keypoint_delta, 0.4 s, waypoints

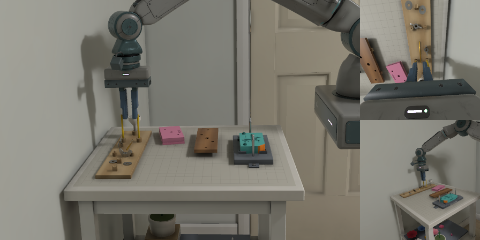R -141 332 1285, -1 100 0, -100 -1 9, 14. Base. Camera 1242, -1 26 96, 100 4 0

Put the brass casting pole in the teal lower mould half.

R498570497500501499500500500
